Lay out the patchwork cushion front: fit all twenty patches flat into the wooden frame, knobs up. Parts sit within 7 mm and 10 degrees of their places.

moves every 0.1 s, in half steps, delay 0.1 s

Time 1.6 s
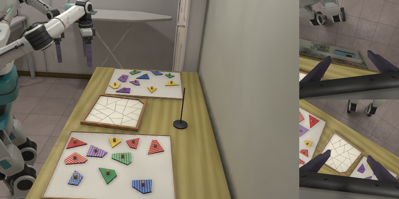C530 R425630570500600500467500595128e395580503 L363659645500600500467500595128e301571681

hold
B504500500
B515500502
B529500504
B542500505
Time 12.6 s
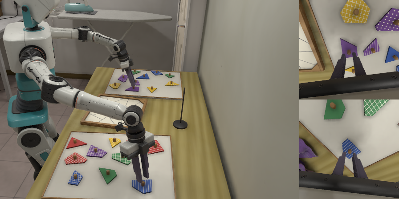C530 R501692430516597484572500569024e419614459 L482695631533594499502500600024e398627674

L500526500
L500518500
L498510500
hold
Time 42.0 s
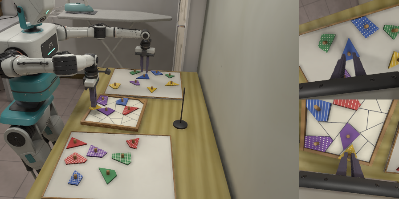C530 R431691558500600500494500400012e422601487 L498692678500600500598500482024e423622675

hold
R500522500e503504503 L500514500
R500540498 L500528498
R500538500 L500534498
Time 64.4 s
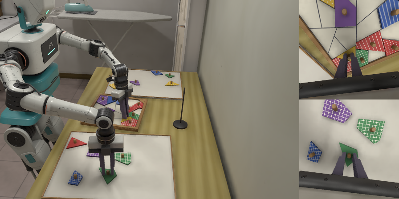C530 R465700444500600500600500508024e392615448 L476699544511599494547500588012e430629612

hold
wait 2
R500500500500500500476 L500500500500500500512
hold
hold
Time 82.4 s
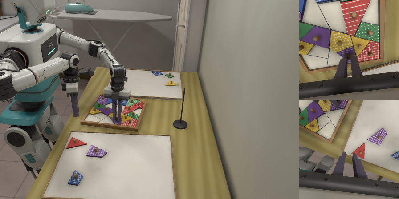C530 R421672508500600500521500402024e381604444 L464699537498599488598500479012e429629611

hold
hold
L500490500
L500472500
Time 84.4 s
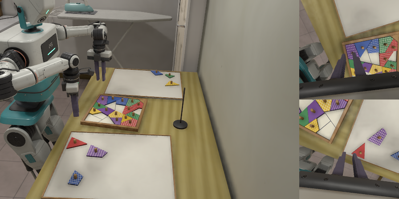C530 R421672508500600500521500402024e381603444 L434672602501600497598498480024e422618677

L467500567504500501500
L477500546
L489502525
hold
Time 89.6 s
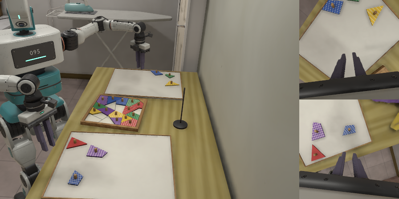C530 R410673448513599493450500413024e326601450 L493673653505600505574500433024e422613681

R561542472497500495500 L572544611505494497500
R561546472495500495500 L571548609505494497500
R560548475495500495500 L569548608503494497500
R552546476497500495500 L564548596503494495500
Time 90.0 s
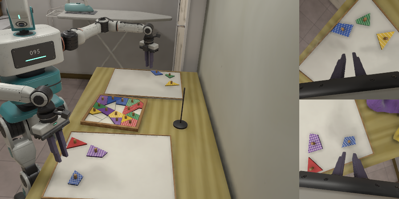C530 R424682442516598491450500413024e338607453 L508682678505600508577501436024e429614678

R545540480 L556542580503496495500
R531528485497500497500 L541530555503498497500
R519518492 L527520531503498497500
R507510496 L515510513
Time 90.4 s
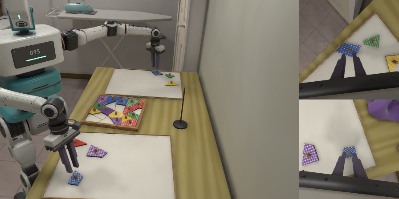C530 R434690438519598489450500413024e347613457 L519691696506599508579500439024e443616669

hold
hold
hold
hold
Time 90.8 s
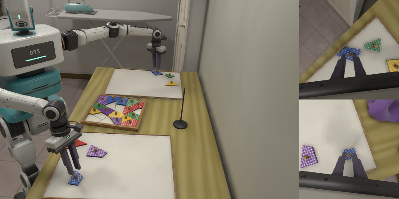C530 R434692438519597489450500413024e348614457 L520692698507599509580500439024e445617667

hold
L502512498
L503526497
L502532498
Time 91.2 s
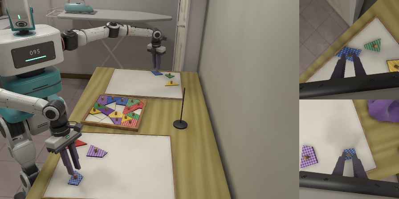C530 R434692437519597488450500413024e348614457 L521694698507599510580500439024e445617667

L502532500
L500524500
L500514500
L500506500
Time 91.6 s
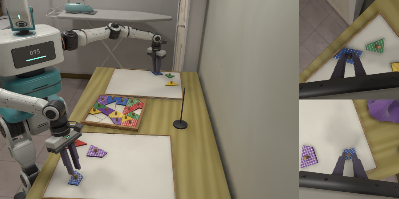C530 R434692437519597488450500413024e348614457 L521700697507599510580500439024e447618665

hold
hold
L500500500500500500476
hold
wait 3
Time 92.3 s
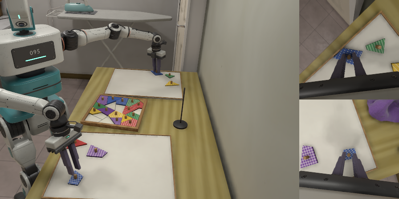C530 R434692437519597488450500413024e348614457 L521700698507599510580500439018e447618665

hold
L500498498
L500484500
L500466498500498500500
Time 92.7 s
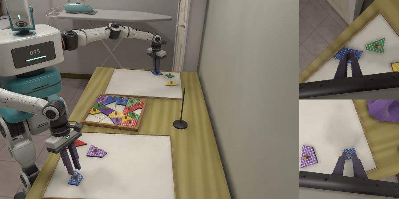C530 R434692437519597488450500413024e348614457 L521700697507599510580500439012e447618665

L493452487500492500500
L486448474500484500500
R500498498 L477460452500472500500
L468478427500458500500e460498533
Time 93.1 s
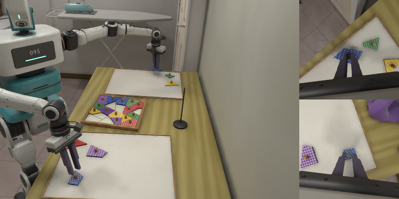C530 R434691437519597488450500413024e348614457 L519690693507599510585500447012e442616669

R500500500 L456492403500444500500
L449500388498434500500
L446502383497432503500
L445502381497432503500
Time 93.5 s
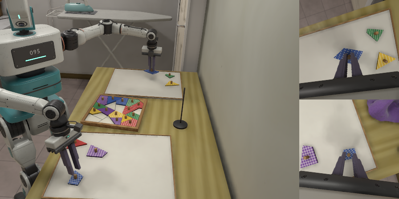C530 R434691437519597489450500413024e348614457 L509688672503599513599499487012e434615675

L445502381498432502500
L445502379498430502500
L445502379497430503500e518510490
L445502379497432503500
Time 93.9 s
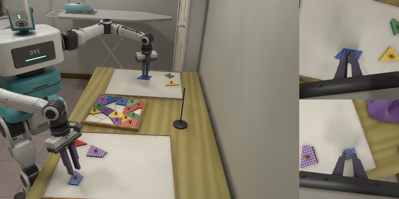C530 R434691437519597488450500413024e348614457 L498688646496599512593499538012e434614675

L445502379498432502500
L444502377498430502500
L446502377498430500500
L447502379496432501500
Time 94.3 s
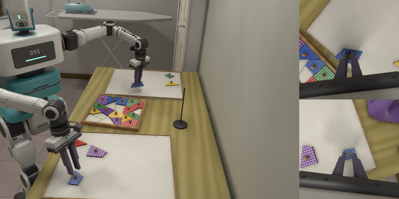C530 R434691437519597488450500413024e348614457 L486688620491599509562499579012e440616671

L447502379497432503500
L447502379498430502500
R500500498 L449504380498430500500
L450506382498432500500
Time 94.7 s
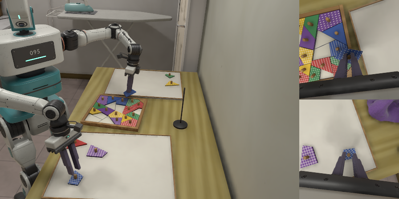C530 R434691437519597488450500413024e348614457 L475688594489599503515499599012e450617662

L455510395498438500500
L462512412498448500500e536504449
L474510438498464500500e523498464
L486506464498478500500
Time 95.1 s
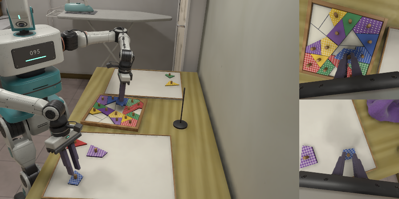C530 R434691437519597488450500413024e348614457 L466690573489599497473500596012e459619649

L492504483
hold
L502500500500498500500
hold
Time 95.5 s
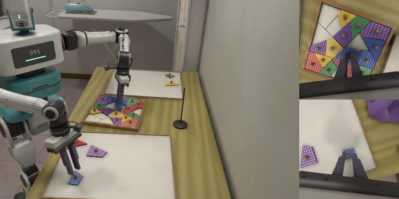C530 R434691437519597488450500413024e348614457 L464691569489599496467500594012e461619646

hold
R500514502502500500500 L498520502
R500528502 L498538502
R500534502 L500536502
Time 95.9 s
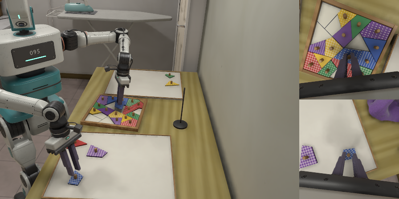C530 R434693437520597489450500413024e348615457 L464694570489599496466500594012e461619646

R500532500 L500524502500498500500
R500524498 L500514502
R500514498 L502508502
R500506500 L502504502
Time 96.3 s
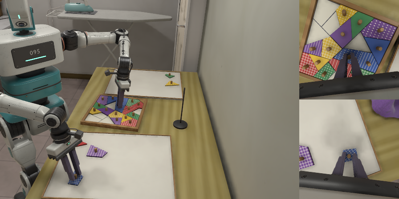C530 R434699437519598489450500413024e349618458 L464699570489599496465500594012e461621646

hold
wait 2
R500500500500500500476 L500500500500500500512
hold
hold
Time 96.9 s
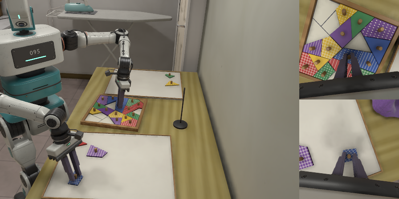C530 R434700437519598489450500413024e349619458 L465699570489599496465500594012e461621646

hold
hold
hold
R500490500 L500492500
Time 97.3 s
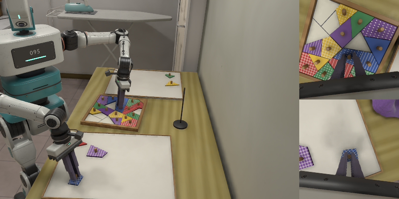C530 R434700437519598489450500413012e349619458 L465699570489599496465500594024e461621646

R500474500 L500478500
R501458504500498500500 L505464505
R501448514500496500500 L512454516502502498500
R503452534500490500500 L524458536501502496500
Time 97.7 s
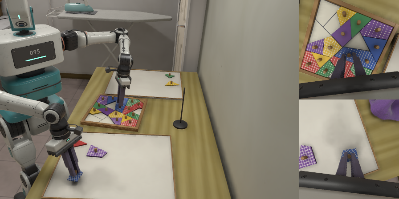C530 R434693438520597489451500413012e348616457 L465693571489599496465500594024e461620647

R505470558500484500500 L540474559503502493500
R505486577500478500500e496482499 L554488580504502491500
R506496591500474500500e500482502 L566496596506502489500
R508500601502470500500 L572500605505502487500
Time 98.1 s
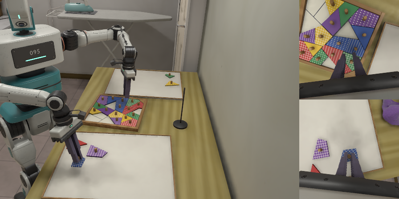C530 R435687452521597492463500407012e347611457 L475688585495600498467500594024e455618656

R509500605502470502500 L575502606505502487500
R508500603500470502500 L575502606505502487500
R506500603500470500500 L575500606505502485500
R506500603502470500500 L575498606505502485500e462500533
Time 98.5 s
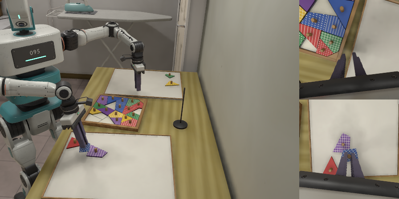C530 R437688474522597497485500401012e350609458 L491688608505600501468500595024e445616667

R506498603502470500500 L575498606505502485500e469504527
R506500603500470500500 L575500606505502485500
R508500603500470500500 L575500606505502485500
R506500603502470500500 L573500607507502486500
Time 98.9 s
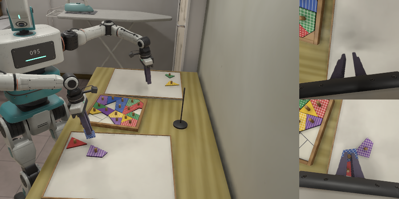C530 R438687497523597502508500400012e355609463 L507688632515599504470501595024e437615673

R506500603502472500500 L574498605505502487500
R506500603500472500500 L576498604505502485500
R506500603500470500500 L575500606505502485500e502510502
R506502601500470500500 L574502605505502485500
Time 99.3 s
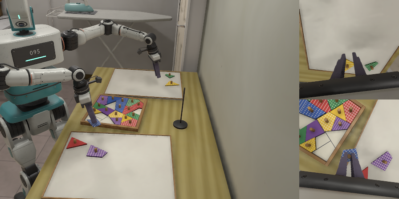C530 R440687520522597507530500405012e364609470 L523688656525597507471500596024e435615674

R506504601502470500500 L576504602505502485500
R506508595502472500500 L570506597505502485500
R506510583500476500500 L564510584505502487500
R504510565500482500500 L549512565504502489500
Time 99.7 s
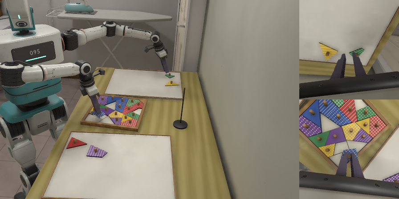C530 R441689541519597512550500413012e373611481 L539689678535593510473500596024e440616671

R503510542500488500500 L533510540
R500506520502494500500 L519504520501500496500
R500502508
hold
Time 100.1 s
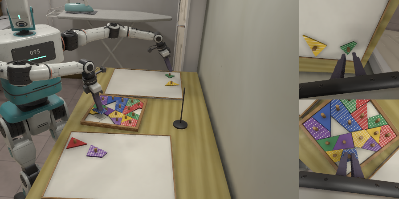C530 R441690549518597513557501418012e377613488 L545691687539592510474500597024e445617666

hold
hold
L500502500
R500504498 L500504500
R500522498498500500500 L500514498
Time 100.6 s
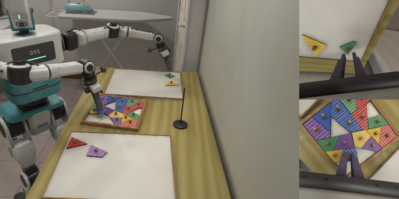C530 R441690549518597514557501418012e376613487 L545691686539591511474500596024e445617666

R500540500 L500526498
R500536500 L502534498
R500524500 L500532500
R500514502 L500524500
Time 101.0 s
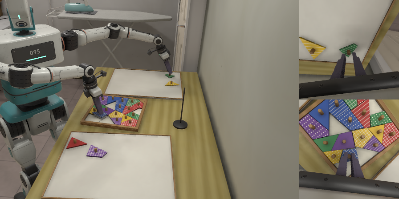C530 R441697549518598513557500418012e377616488 L545696686539591510474500596024e446618665

R501508504 L500514502
L500506500
hold
hold
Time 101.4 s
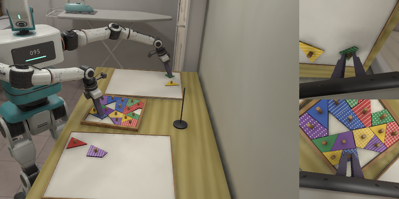C530 R441699550518598513557500418012e377617489 L545700686539591510474500596024e447618664

hold
R500500500500498500512 L500500500500500500476
hold
hold
hold
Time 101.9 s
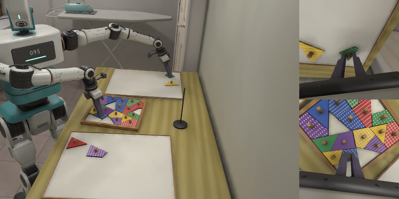C530 R441699550518598513557500418022e377617489 L545699686539591511474500596024e447618665

hold
hold
R500498500 L500498500
R500486500 L500484500
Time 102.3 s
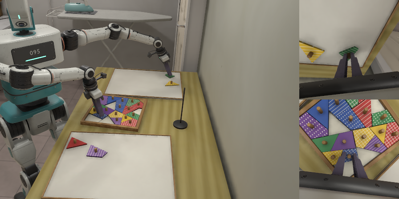C530 R441699550518598513557500418024e377617489 L545699686539591511474500596012e447618665

R500470500 L500468498
R501456494 L495452487500504500500
R500452484 L487446470500508500500
R503466467 L477460444500518500500
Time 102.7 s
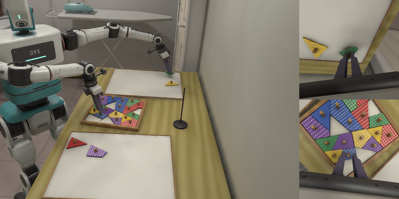C530 R441692549518598513557500418024e377614488 L544692684539591510476500597012e445617667

R504482452498500502500 L468478419500526500500
R505494438 L456492395500532500500e458500534
R505498429498498502500 L449500378498536500500e461504527
R506500425498498502500 L445502371498538500500
